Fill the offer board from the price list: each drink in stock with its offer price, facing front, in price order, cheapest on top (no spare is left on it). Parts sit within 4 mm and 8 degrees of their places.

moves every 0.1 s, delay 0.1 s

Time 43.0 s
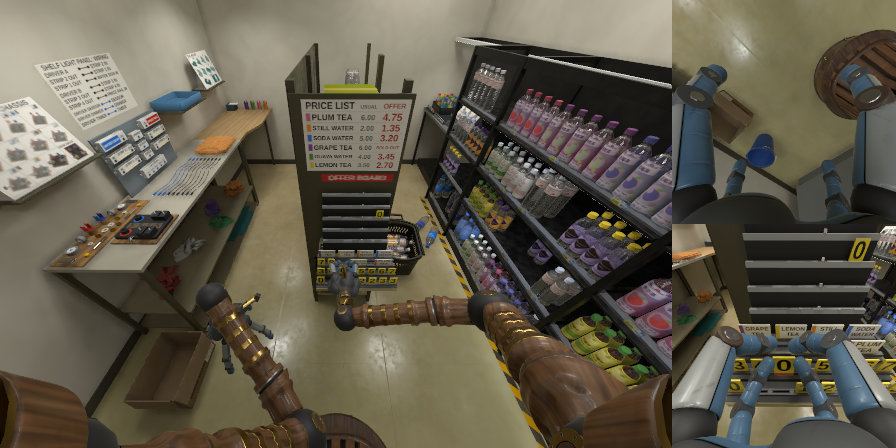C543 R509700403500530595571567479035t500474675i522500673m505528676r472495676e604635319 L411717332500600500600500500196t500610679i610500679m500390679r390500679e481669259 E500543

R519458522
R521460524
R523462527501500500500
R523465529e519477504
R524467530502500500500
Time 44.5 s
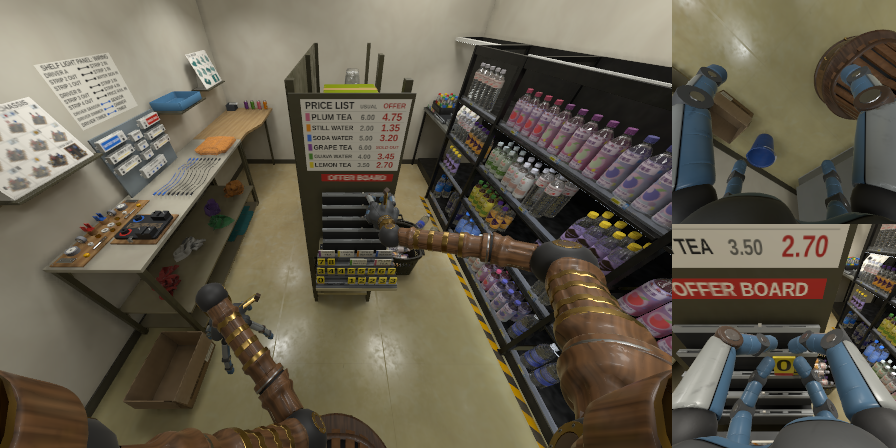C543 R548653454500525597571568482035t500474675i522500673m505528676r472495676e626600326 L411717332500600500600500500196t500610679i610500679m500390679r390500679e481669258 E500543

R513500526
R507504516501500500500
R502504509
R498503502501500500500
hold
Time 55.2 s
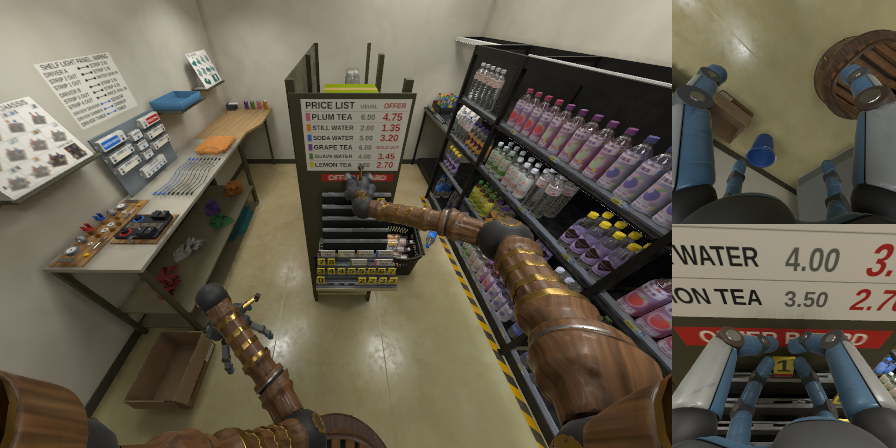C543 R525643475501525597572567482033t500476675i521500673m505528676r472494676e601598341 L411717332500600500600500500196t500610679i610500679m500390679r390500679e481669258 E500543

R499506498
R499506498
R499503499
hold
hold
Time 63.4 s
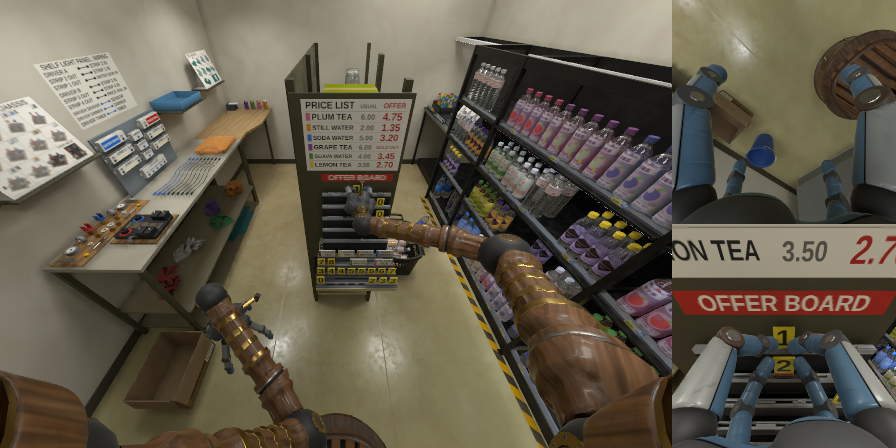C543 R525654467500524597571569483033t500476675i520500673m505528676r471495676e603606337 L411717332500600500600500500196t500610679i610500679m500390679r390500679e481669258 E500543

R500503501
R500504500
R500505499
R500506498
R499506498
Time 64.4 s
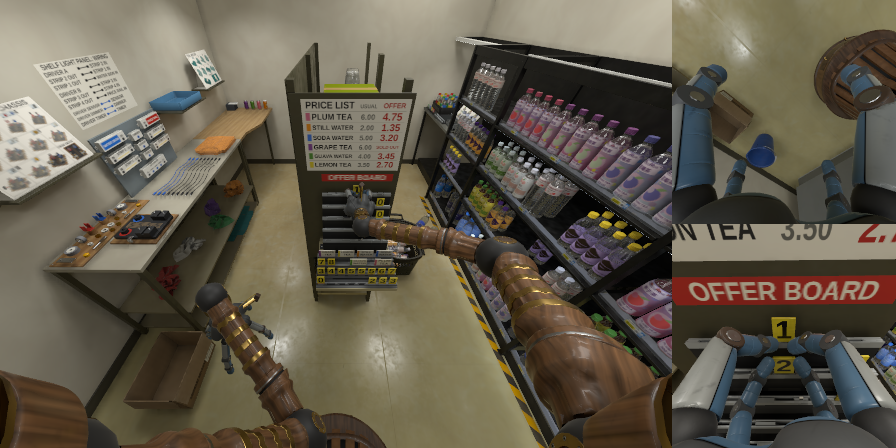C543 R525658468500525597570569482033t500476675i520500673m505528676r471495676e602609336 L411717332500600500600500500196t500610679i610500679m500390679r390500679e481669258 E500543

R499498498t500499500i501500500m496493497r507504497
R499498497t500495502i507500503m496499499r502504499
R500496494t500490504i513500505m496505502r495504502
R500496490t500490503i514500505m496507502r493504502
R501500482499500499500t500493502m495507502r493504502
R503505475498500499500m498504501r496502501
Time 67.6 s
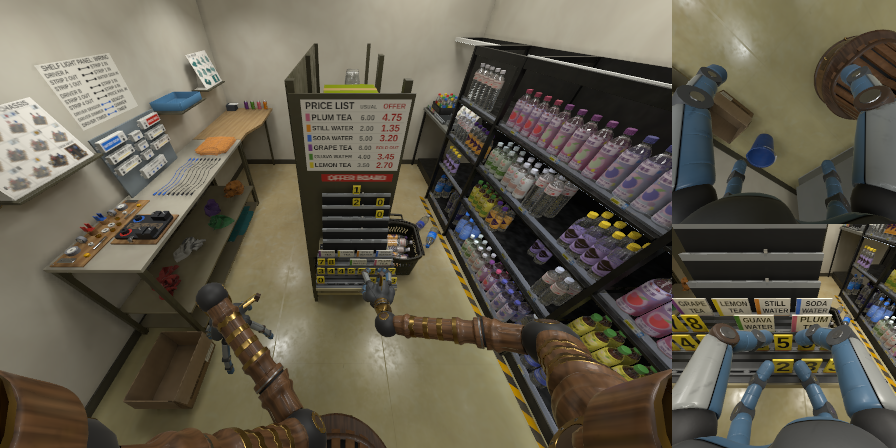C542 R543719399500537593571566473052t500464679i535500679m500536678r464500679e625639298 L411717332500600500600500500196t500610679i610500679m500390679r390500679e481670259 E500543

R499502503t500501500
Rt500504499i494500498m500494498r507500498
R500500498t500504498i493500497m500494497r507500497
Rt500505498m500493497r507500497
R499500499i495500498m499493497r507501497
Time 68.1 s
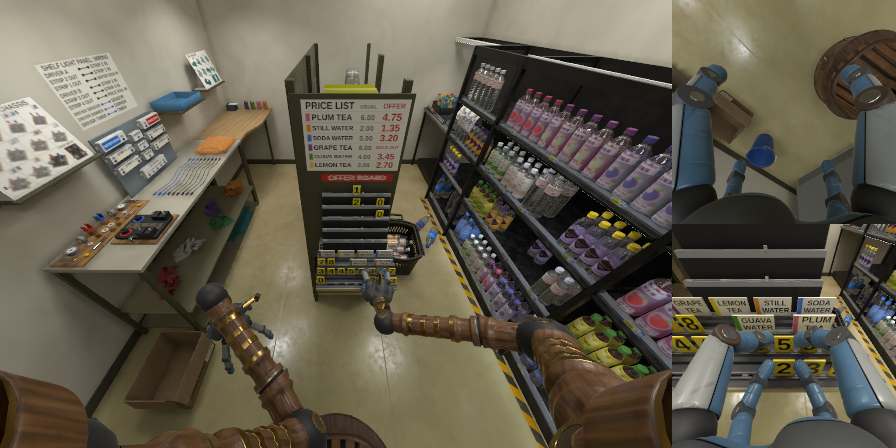C543 R543721401500537593571566473046t500468678i530500677m501533678r467499678e623639299 L411717332500600500600500500196t500610679i610500679m500390679r390500679e481670259 E500543

R499500499t500503499i496500499m498493498r507502497
R499498497502500499500t500503499i496500499m498492497r508502497
R500495495505500499500t500503499i496500499m497491497r509502497e499506494
R499490496505500500500t500503499i496500498m497491496r510503496e501505493
R499485497504500500500t500503499i496500498m496490496r510504496
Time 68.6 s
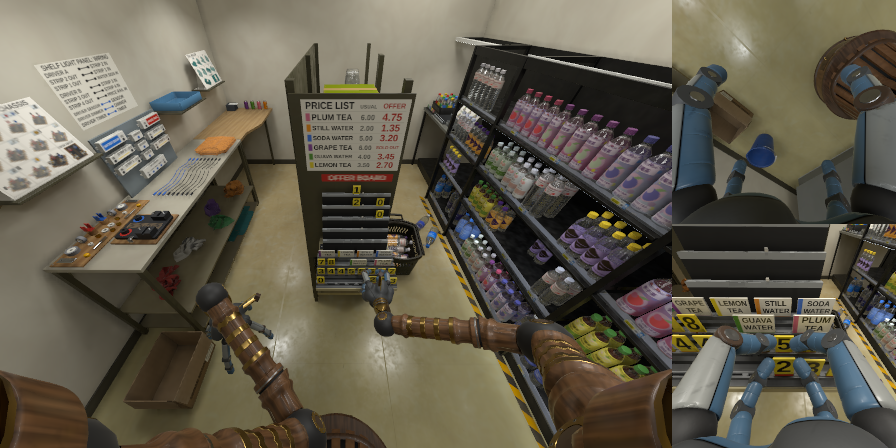C543 R543720400500534594571566476038t500473676i524500675m504530677r470496677e623640297 L411717332500600500600500500196t500610679i610500679m500390679r390500679e481669258 E500543

R499479500503500500500t500502499
R498473505
R499465514502500500500r509505496
R499460522m495491496
R498459529
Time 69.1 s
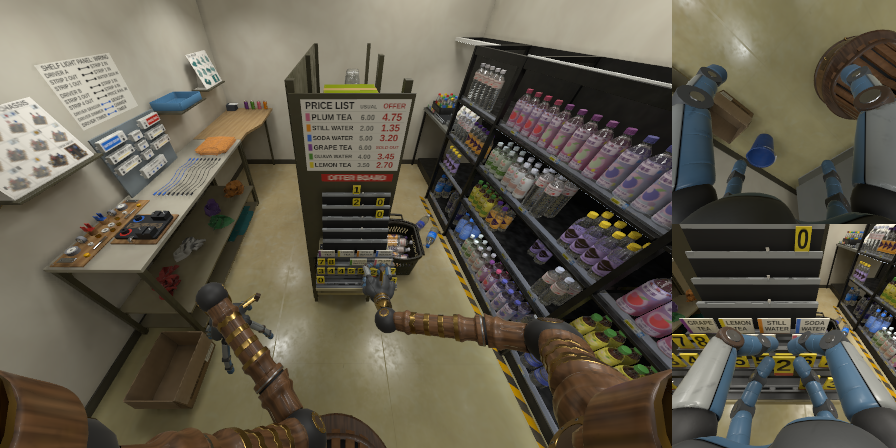C543 R543707403500530595571567479033t500475675i520500673m505528677r472495677e627637299 L411717332500600500600500500196t500610679i610500679m500390679r390500679e481670259 E500543

R497460533501500500500
R497462536502500500500
R497464538
R498466540502499500500
R498468541e492483521
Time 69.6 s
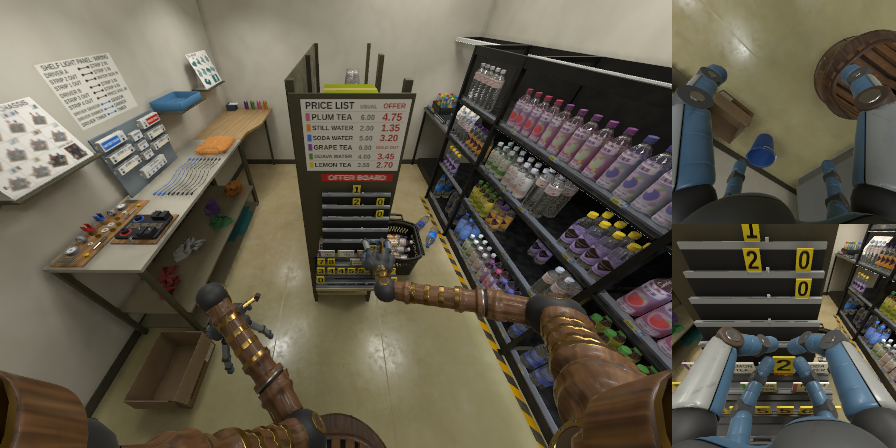C543 R542685424500528596571568480033t500475675i520500673m505528677r472495677e626623312 L411717332500600500600500500196t500610679i610500679m500390679r390500679e481669258 E500543

R498470542501500500500e489484521
R498471543501500500500
R498474543502500500500
R498477541
R498484536501500500500
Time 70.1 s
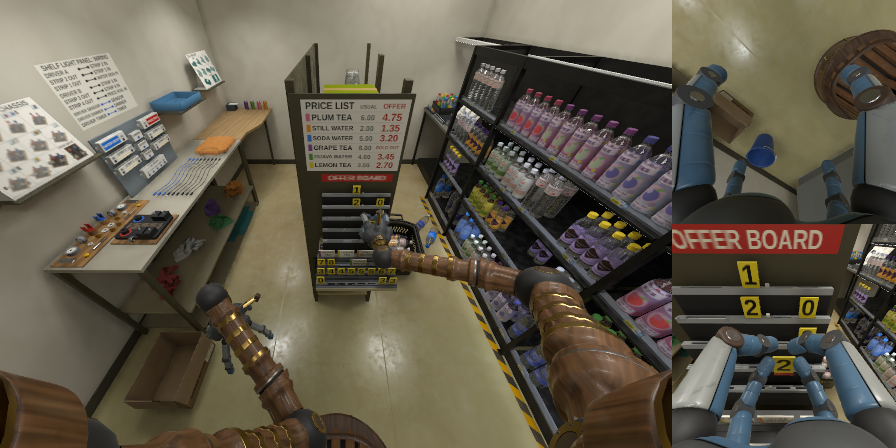C543 R542672445500526597571568482033t500475675i520500673m505528676r472495677e621616321 L411717332500600500600500500196t500610679i610500679m500390679r390500679e481669258 E500543

R499490529501500500500
R499496518502500500500
R500499510
R500501504
hold
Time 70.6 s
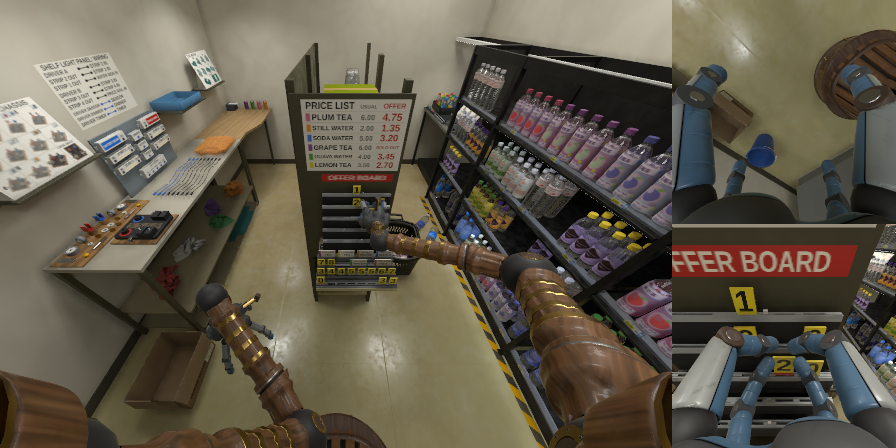C543 R541667460500524597571569483033t500475675i520500673m505528676r472495677e615613327 L411717332500600500600500500196t500610679i610500679m500390679r390500679e481669258 E500543

hold
hold
hold
R499501499498500499500
R499502500497500499500
R499502501
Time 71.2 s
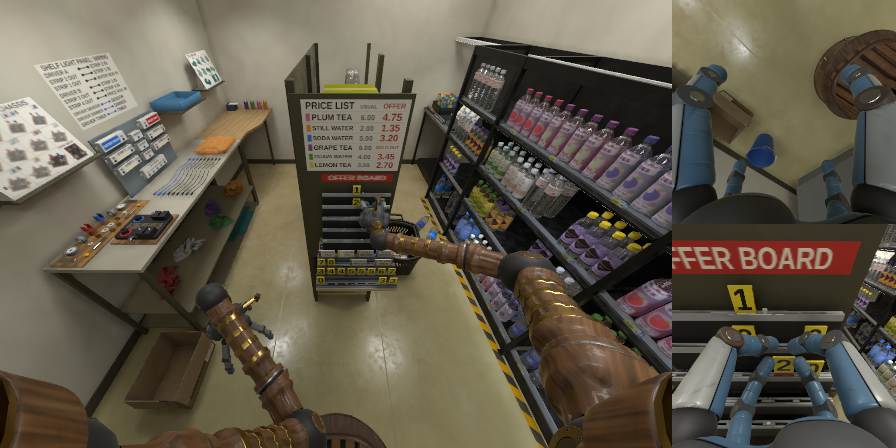C543 R541668460500525597571568482033t500475675i520500673m505528676r472495677e614613328 L411717332500600500600500500196t500610679i610500679m500390679r390500679e481669258 E500543

R499503501
R499504500
R499505499
R499506498
R500506498
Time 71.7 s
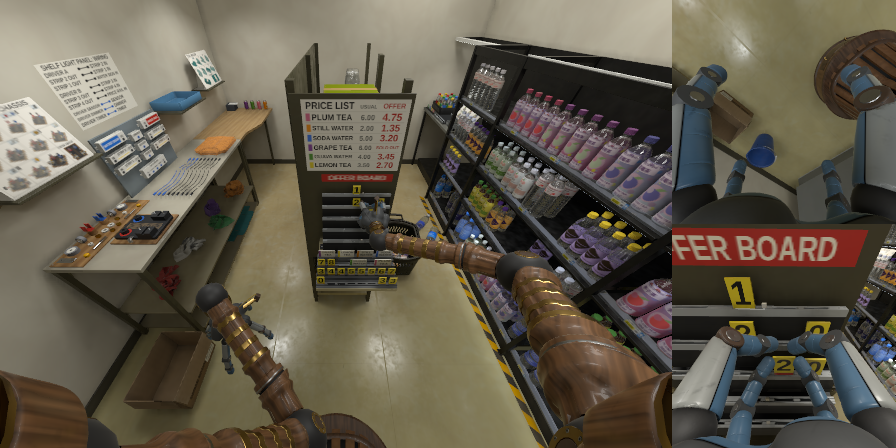C543 R541671461500526597571568481033t500475675i520500673m505528676r472495677e613613328 L411717332500600500600500500196t500610679i610500679m500390679r390500679e481669258 E500543

R500504499
R499501499
hold
hold
hold
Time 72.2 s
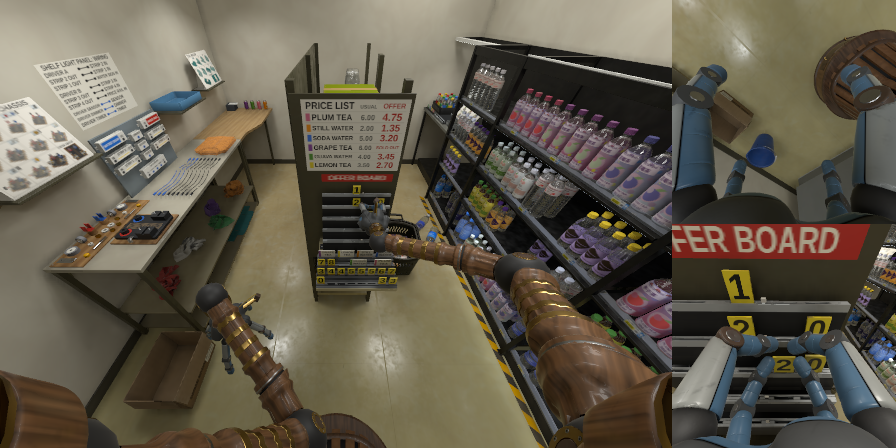C543 R541673461500526597571568481033t500475675i520500673m505528676r472495677e613614328 L411717332500600500600500500196t500610679i610500679m500390679r390500679e481669258 E500543

R499498498m496492496r508504496
R499497497t500498501i503500501m496494497r506504497
R499496494t500493503i509500504m496501500r499504500
R500495490t500490504i514500505m496506502r493504502
R501498482499500500500t500491503i513500505m496508503r492504503
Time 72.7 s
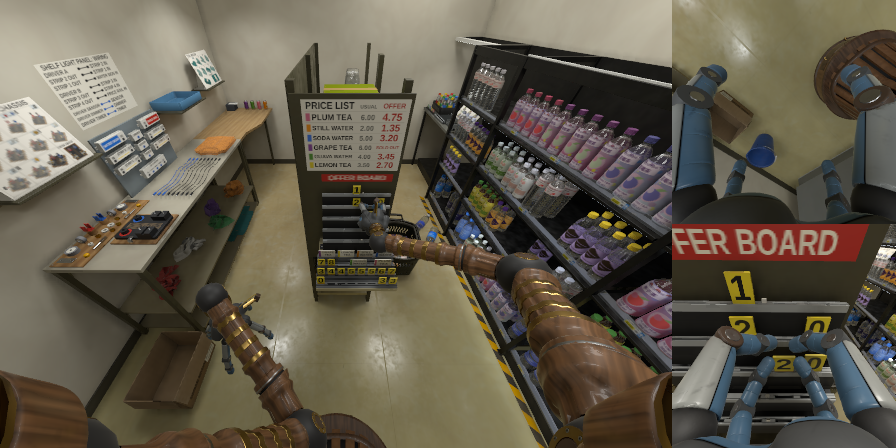C543 R541672459500526597571568481038t500471677i525500675m504529676r472496677e613614328 L411717332500600500600500500196t500610679i610500679m500390679r390500679e481669258 E500543

R502503475498500500500m497507502r493503502
R505512467r497502501
R507519461499500500500m499501500
R508523459498500500500
R508525458
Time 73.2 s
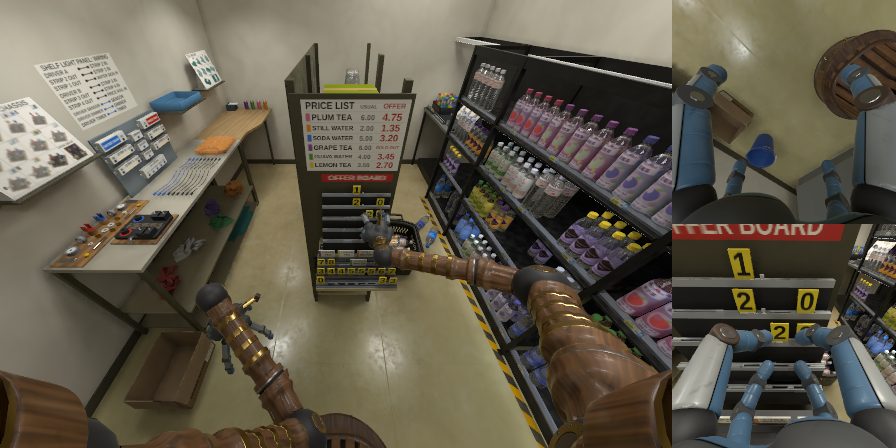C543 R544678443500529596571567480052t500464679i535500679m500536679r464500679e621617321 L411717332500600500600500500196t500610679i610500679m500390679r390500679e481669258 E500543

R508528458499500500500
R508529458498500500500
R509529459498500500500
R509529460498500500500
R509530460
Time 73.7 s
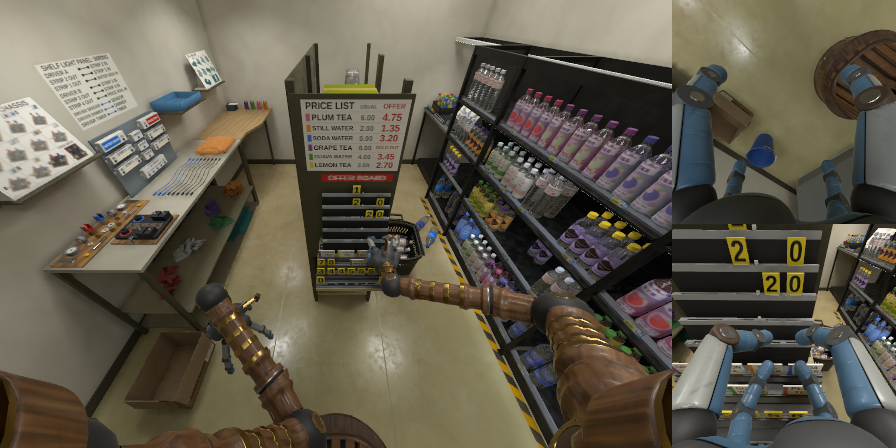C543 R549693421500532595571567478052t500464679i536500679m500536679r464500679e629625307 L411717332500600500600500500196t500610679i610500679m500390679r390500679e481669258 E500543

R508531460498500500500e507517475
R509532462
R508531464498500500500
R507527471
R505524478498500500500
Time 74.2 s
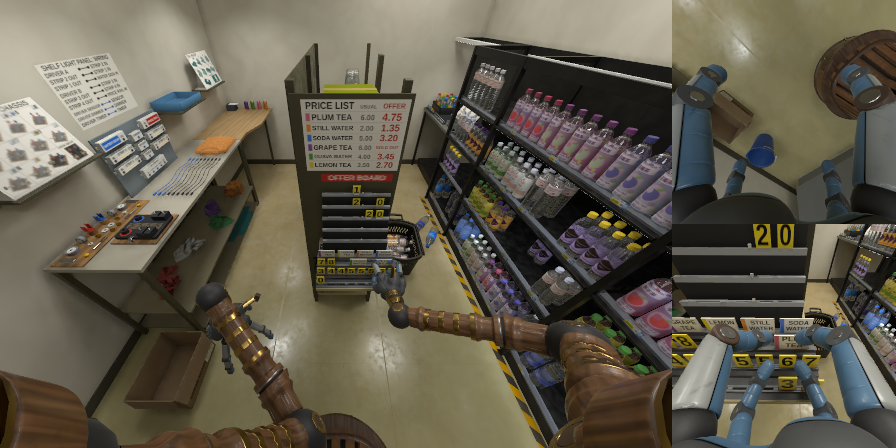C543 R554710401499535594571566476052t500464679i536500679m500536679r464500679e634633294 L411717332500600500600500500196t500610679i610500679m500390679r390500679e481670259 E500543

R503518487498500500500
R502511495498500500500
R500505498
hold
hold
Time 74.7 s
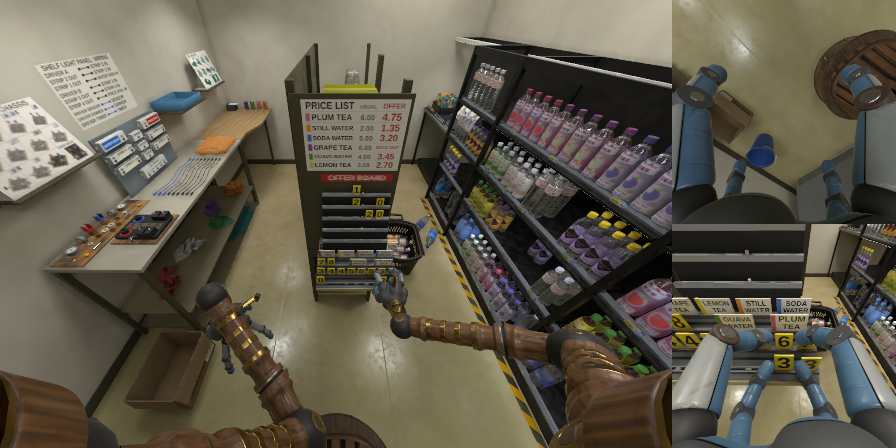C543 R555718396499537593571566474052t500464679i536500679m500536679r464500679e634635291 L411717332500600500600500500196t500610679i610500679m500390679r390500679e481670259 E500543

hold
R499502505500501499500
R499505511
R499506511
R499504507t500503500i497500500m500498500r503500500
R499501503t500502499i497500499r502500499
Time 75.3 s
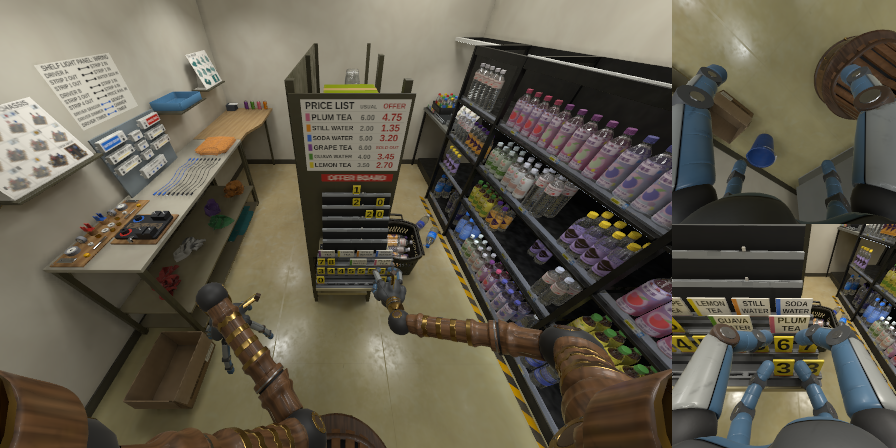C543 R555720400500537593571565473052t500464679i536500679m500536679r464500679e631636293 L411717332500600500600500500196t500610679i610500679m500390679r390500679e481669259 E500543

R499500500t500505498i492500497m500494498r507500497
Rt500504498i493500497m500494497r507500497
R500500499i494500498m500494498r507500498
R500500499t500502500i496500499m500493498r507501498
R499500498t500502499i497500498m499493497r508501497
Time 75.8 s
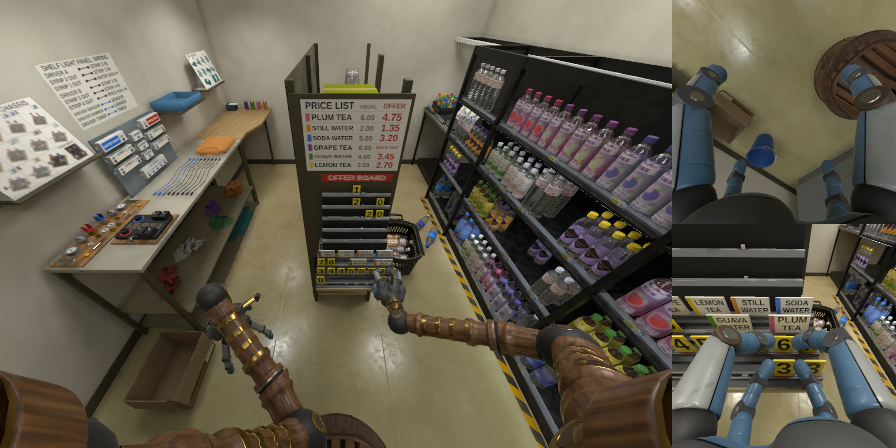C543 R555721401500538593571565473043t500470677i527500676m501532678r468498678e631637293 L411717332500600500600500500196t500610679i610500679m500390679r390500679e481670259 E500543

R499498497503500500500t500503499i496500499m498492497r508502497
R499495496505500500500i496500498m498491496r509502496
R499490496505500500500t500503499i496500498m497491496r509503496e500505493
R499485497504500500500t500503499i496500498m497490496r510504496
R497479500503500500500m496490496r509504496
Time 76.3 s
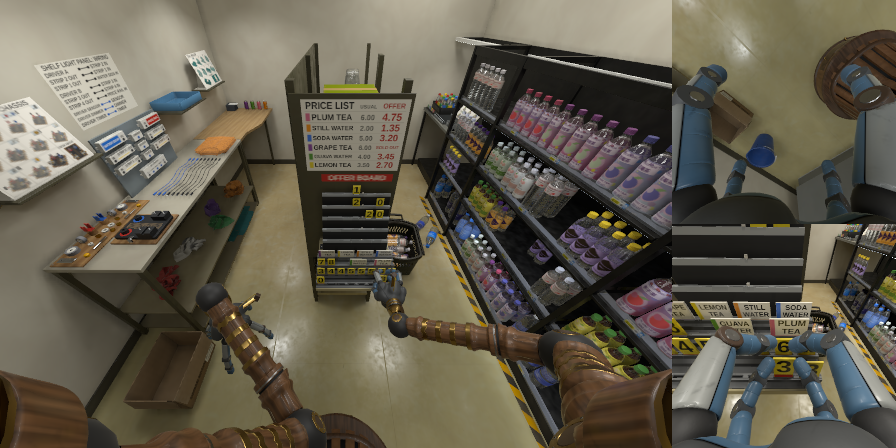C543 R555717400500532595571567478036t500474675i521500673m504530677r472495677e631638291 L411717332500600500600500500196t500610679i610500679m500390679r390500679e481670259 E500543

R495473505
R491466513501500500500m495491496
R487462520501500500500
R484463525502500500500
R482465528
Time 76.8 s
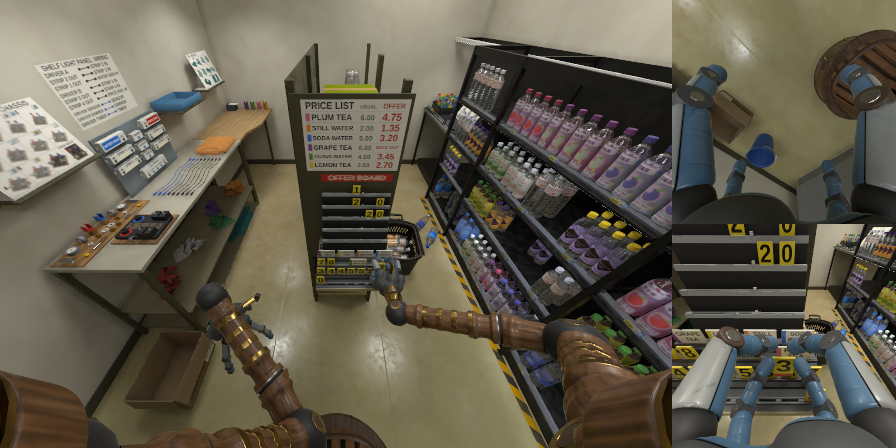C543 R550700408500529596571567479034t500475675i520500673m505529677r472495676e632632297 L411717332500600500600500500196t500610679i610500679m500390679r390500679e481670259 E500543

R481467530e488493523
R481468531501500500500
R481470532502500500500
R480472533
R480473533
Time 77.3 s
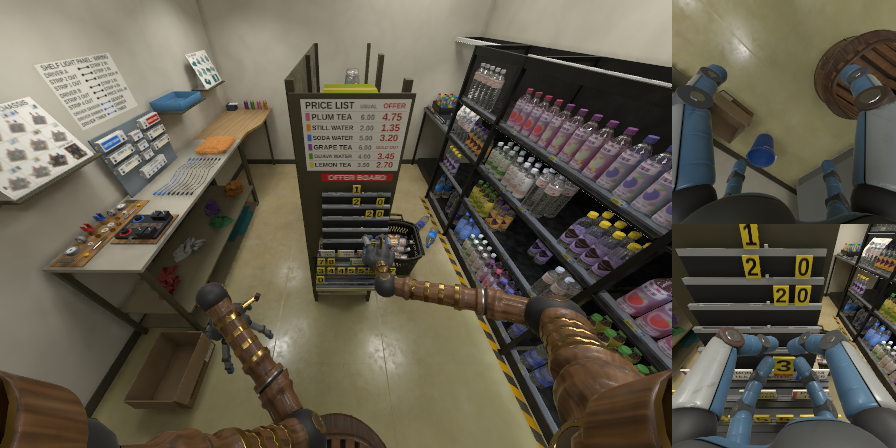C543 R541685424500528596571568480034t500475675i520500673m505529677r472495676e627628308 L411717332500600500600500500196t500610679i610500679m500390679r390500679e481669259 E500543

R480474534502500500500
R480475535
R480476536
R480478537501499500500
R481481537
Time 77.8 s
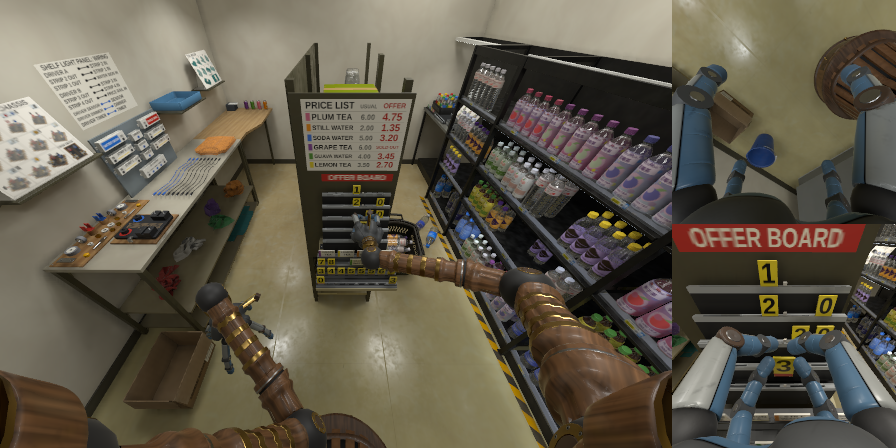C543 R531672444501526597571568481034t500475675i520500673m505529677r472495676e616621322 L411717332500600500600500500196t500610679i610500679m500390679r390500679e481669258 E500543

R484486533502500500500
R489490527
R493496517
R498499510501499500500
R499501503
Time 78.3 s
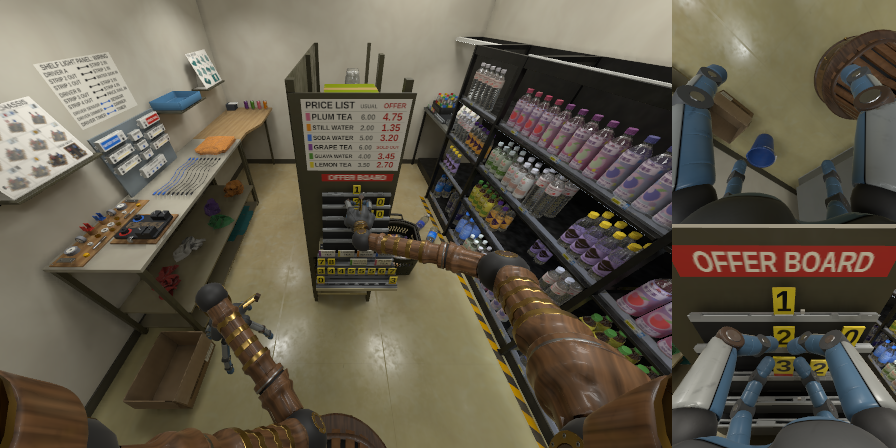C543 R524667460500524597571569483034t500475675i520500673m505529677r472495676e604616332 L411717332500600500600500500196t500610679i610500679m500390679r390500679e481669258 E500543

hold
hold
hold
hold
R500501500500501498500
R500502501499501497500
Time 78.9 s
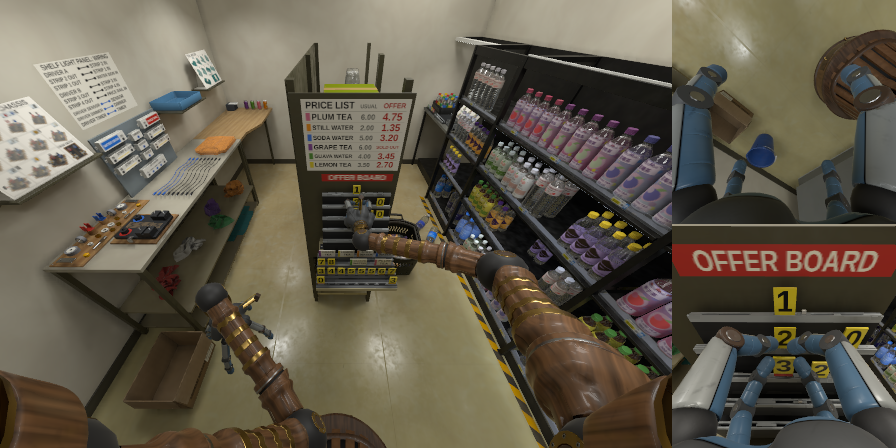C543 R525667460500524597571568484034t500475675i520500673m505529677r472495676e604616332 L411717332500600500600500500196t500610679i610500679m500390679r390500679e481669258 E500543

R500503501
R500503501
R499504500
R499504499
R500506498
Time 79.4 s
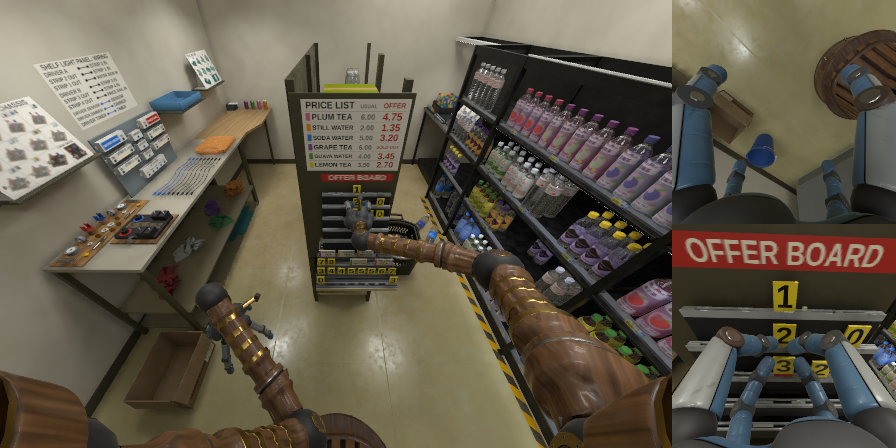C543 R525670461501524597573567482034t500475675i520500673m505529677r472494676e602617333 L411717332500600500600500500196t500610679i610500679m500390679r390500679e481669258 E500543

R500507498
hold
hold
hold
hold
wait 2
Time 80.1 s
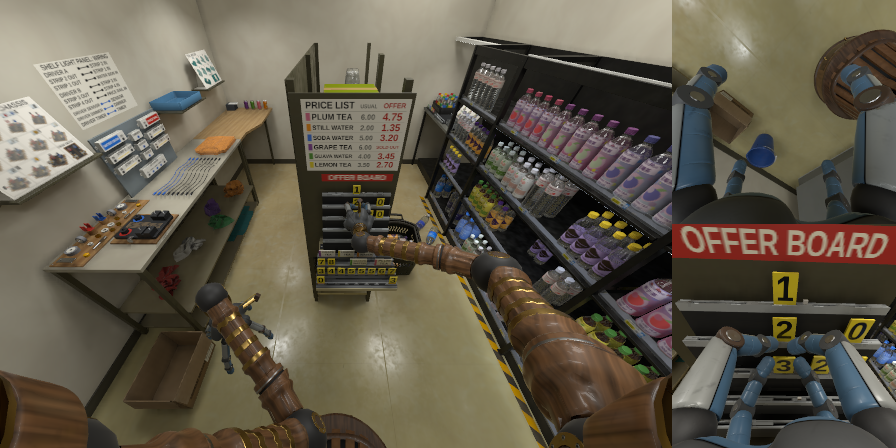C543 R525672461501524597572567482034t500475675i520500673m505529676r473494676e601618332 L411717332500600500600500500196t500610679i610500679m500390679r390500679e481669258 E500543

R500499500
hold
hold
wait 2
R500498498t500499500i501500501m496493497r507504497
R500497497t500495502i507500503m496498499r501504499
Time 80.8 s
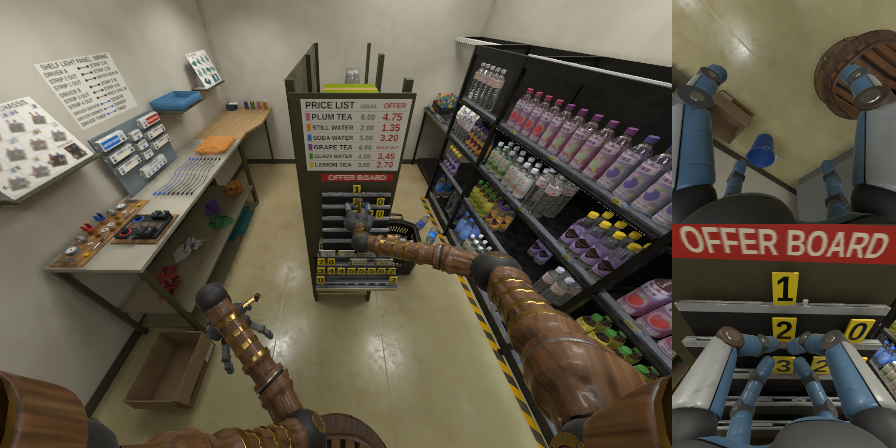C543 R525672461501525597572567482034t500475675i520500673m505529676r473494676e601618332 L411717332500600500600500500196t500610679i610500679m500390679r390500679e481669258 E500543

R500496494t500490503i514500505m496505501r494504501
R500496490t500491503i514500505m496507502r492504502
R503499483499500500500t500494502i510500503m496507502r492505502
R508503476t500497501m498504502r495503502
R514510469498500500500r498502501
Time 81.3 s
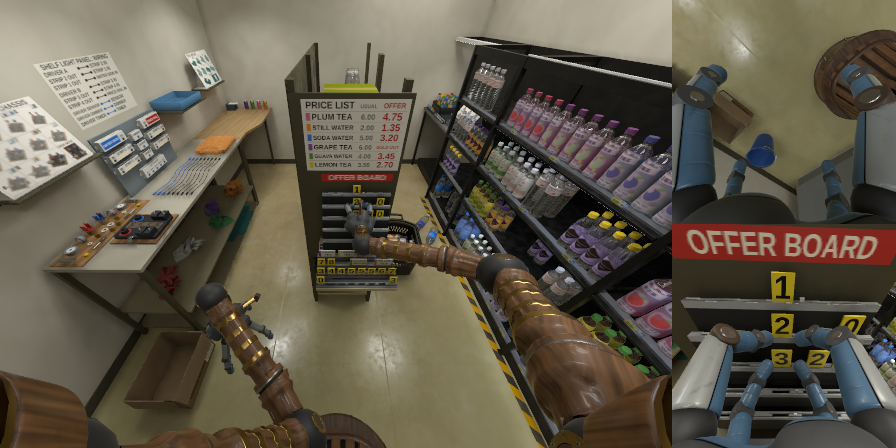C543 R526671456501525597572566482051t500465678i534500678m500535678r465499678e604618330 L411717332500600500600500500196t500610679i610500679m500390679r390500679e481669258 E500543

R519516465
R522520463499500500500
R523522462498500501500
R523524463
R524524464498501500500
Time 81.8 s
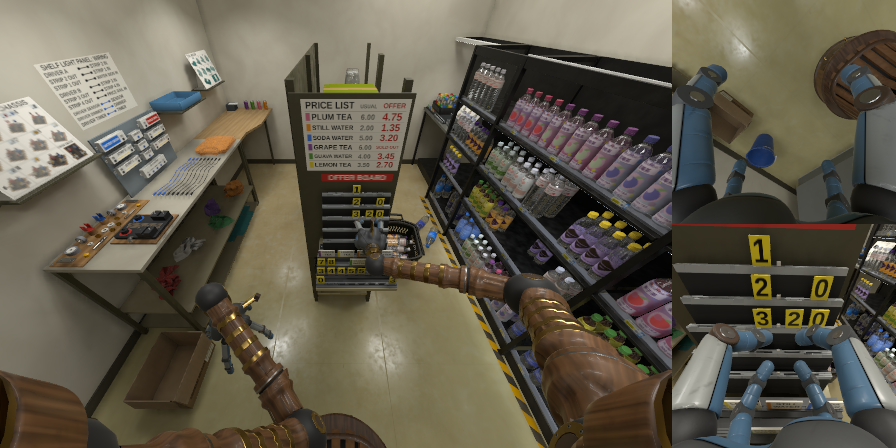C543 R537681437500529596572567480053t500464679i535500679m500536679r464500679e618623319 L411717332500600500600500500196t500610679i610500679m500390679r390500679e481669258 E500543

R524525463
R524525464498500500500
R524526465
R524525466498500500500e517510470
R523526465498500501500e516509470
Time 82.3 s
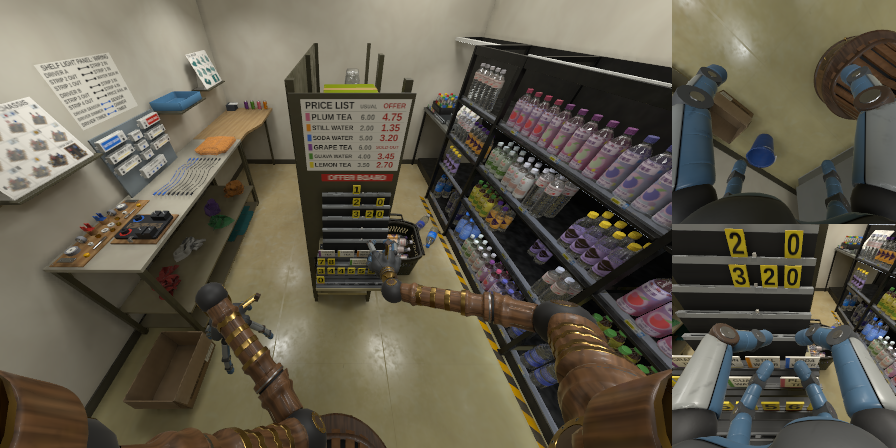C543 R551696418501531595572566478053t500464679i535500679m500536679r464500679e630628304 L411717332500600500600500500196t500610679i610500679m500390679r390500679e481670259 E500543

R524527466498500501500
R524528467498500500500
R523528469498500500500
R520525474498500500500
R516520481498500500500
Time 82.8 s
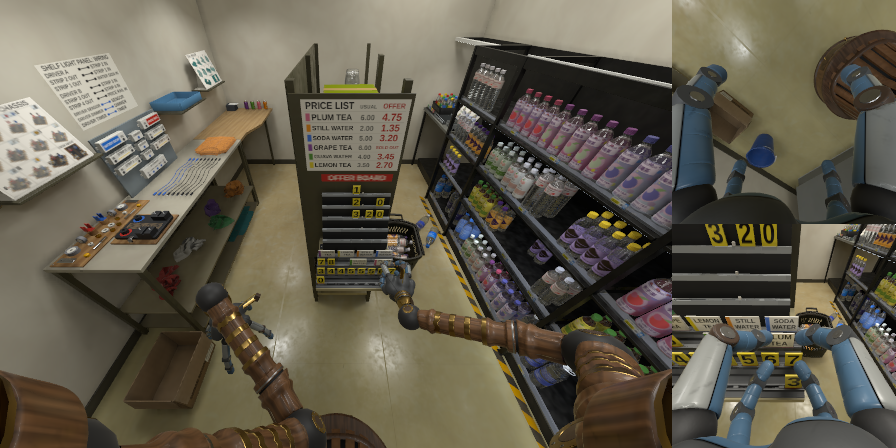C542 R565712399500535594571566475053t500464679i535500679m500536679r464500679e639632287 L411717332500600500600500500196t500610679i610500679m500390679r390500679e481670259 E500543

R510515489498500500500
R505510495
R501505498499500500500
hold
R499499499
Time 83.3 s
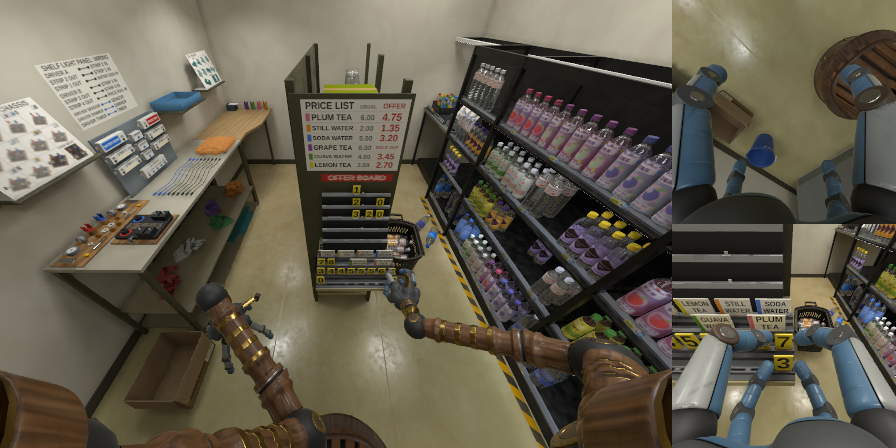C543 R568718396500537593571566474053t500464679i535500679m500536679r464500679e640632285 L411717332500600500600500500196t500610679i610500679m500390679r390500679e481670259 E500543

hold
R499499500
R499502505
R499505510500501500500
R499505510
R498504507t500502500i498500500m500496499r503500500
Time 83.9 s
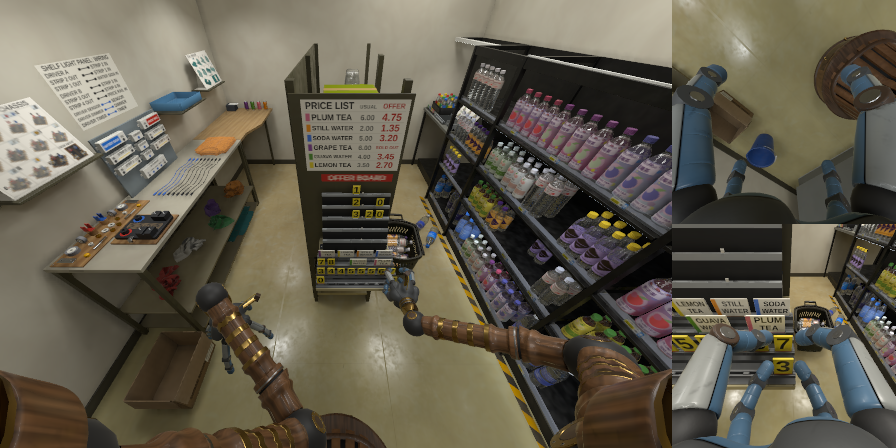C542 R568719400500537593571566473053t500464679i535500679m500536679r464500679e639633286 L411717332500600500600500500196t500610679i610500679m500390679r390500679e481670259 E500543

R499502503t500501500
R499500500t500504499i494500498m500492497r507500498
Rt500504498i494500497m500493497r507500497
R499500499t500505498i494500497m500492497r507500497
R499500499i495500499r507501498
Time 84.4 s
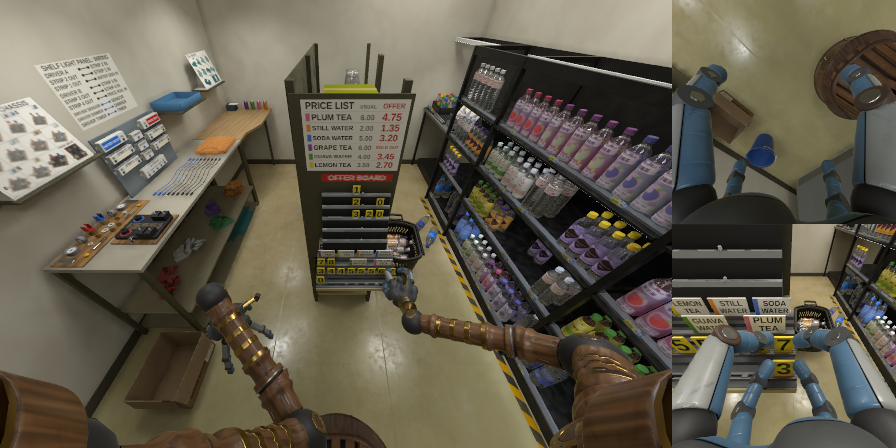C542 R568721401501537593571566473043t500469677i529500676m501532678r468499678e637634287 L411717332500600500600500500196t500610679i610500679m500390679r390500679e481670259 E500543

R499499498t500503499i496500499m499492497r507501497
R500497497502500500500i496500499m498491497r508502497
R500495496505500500500t500503499i496500498m498491496r509502496e499507491
R499491495505500500500t500503499i496500498m497491496r509503496e500506491
R498486496504500500500t500503499i496500499m497490496r510504496e502501495
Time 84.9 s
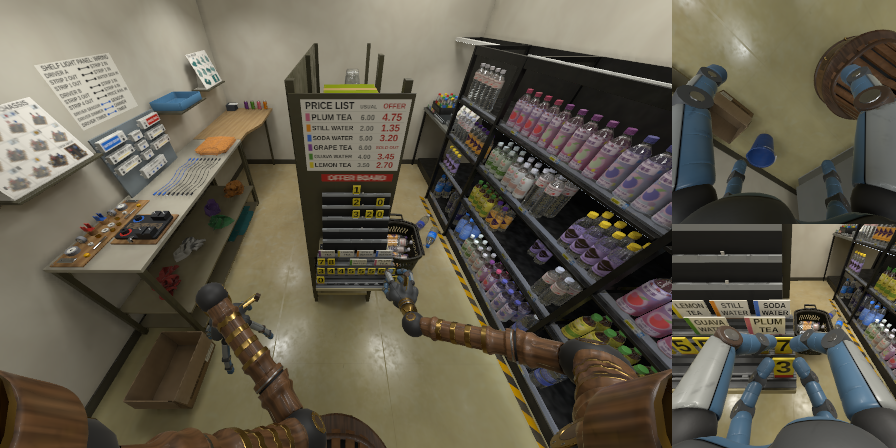C543 R568720400500533594570567476037t500473676i524500675m504529677r470496677e637635285 L411717332500600500600500500196t500610679i610500679m500390679r390500679e481669259 E500543

R498479499i497500499m496490496r510504496e505494500
R497472503502500500500e507489503
R495463509e508485508
R493457515m495491496r509505496e507483513
R491455520501500499500
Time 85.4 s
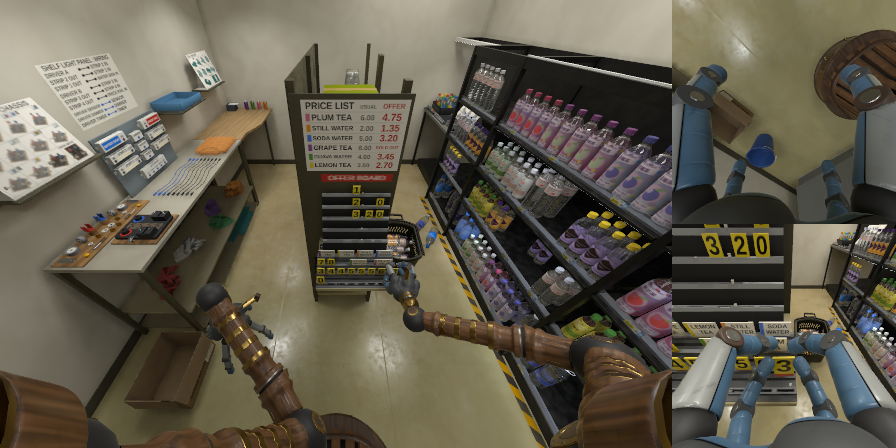C542 R566705402500530595570568478033t500475675i521500673m505527677r472495677e640631285 L411717332500600500600500500196t500610679i610500679m500390679r390500679e481669259 E500543

R489455524
R488457527502500500500
R487459529
R486460531
R486461532
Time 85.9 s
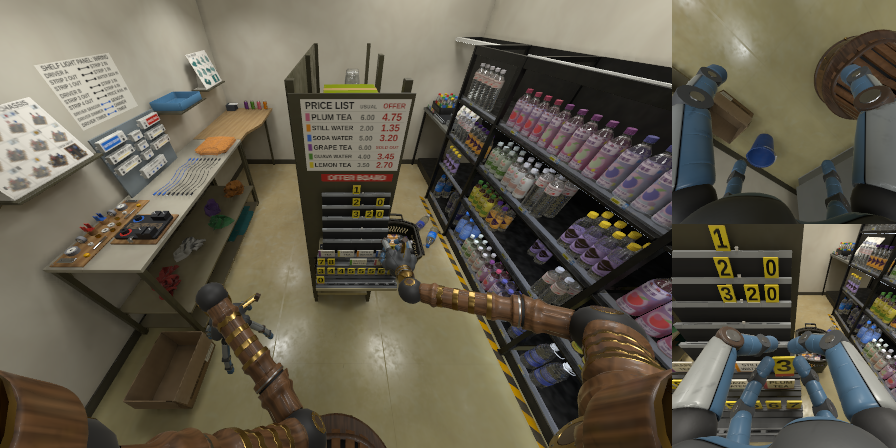C543 R560680419501529596571568479032t500475675i520500673m506527676r472494677e640619300 L411717332500600500600500500196t500610679i610500679m500390679r390500679e481670259 E500543

R486462533501500500500
R486463534502500500500
R485465535e486485526
R485466535
R485466536501500500500
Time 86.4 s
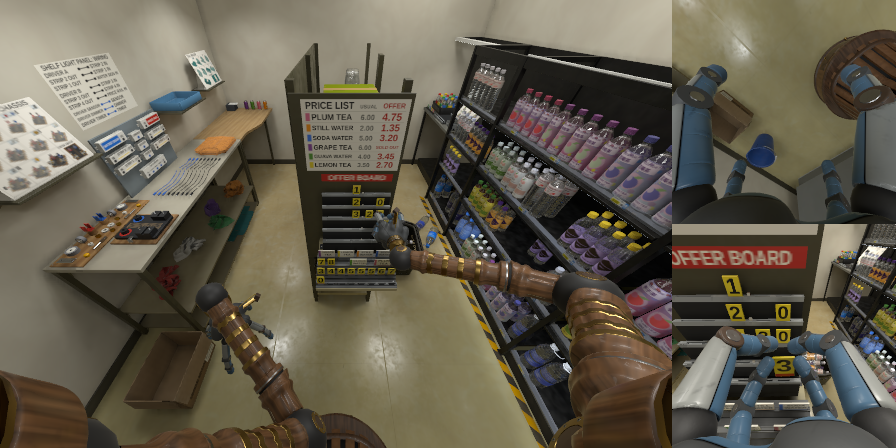C543 R553663436501527596571568480032t500475675i520500673m506527676r472494677e635611312 L411717332500600500600500500196t500610679i610500679m500390679r390500679e481669258 E500543

R485467537502499500500
R485469538
R486471538501500500500
R486473539
R486476538501500500500
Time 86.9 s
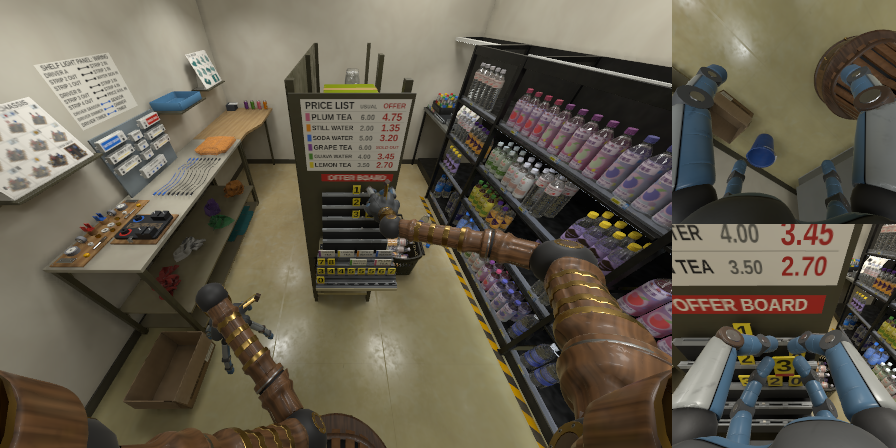C543 R546646458500525597570569482032t500475675i520500673m506527676r472494677e625600326 L411717332500600500600500500196t500610679i610500679m500390679r390500679e481669258 E500543

R488482533
R491489527501500500500
R495495518502500499500
R498499510
R500501503
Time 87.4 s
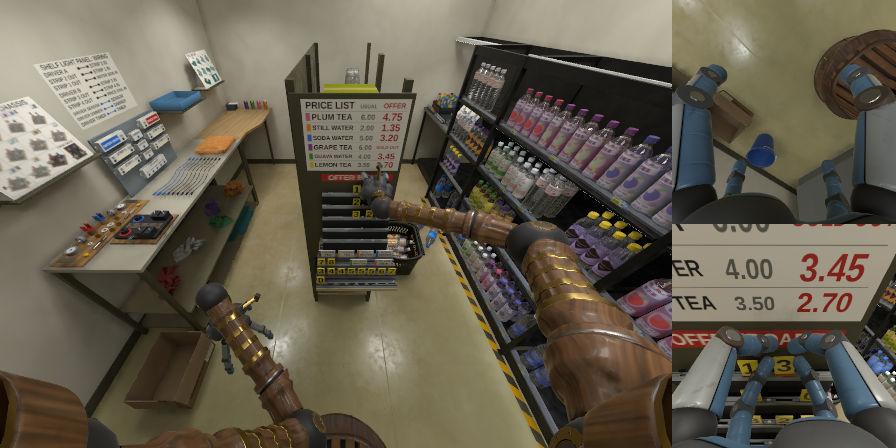C543 R541640473500524597571568483032t500475675i520500673m506527676r472494677e615595335 L411717332500600500600500500196t500610679i610500679m500390679r390500679e481669258 E500543

hold
hold
R500499499
hold
R499499499500500501500
R500501499500500503500
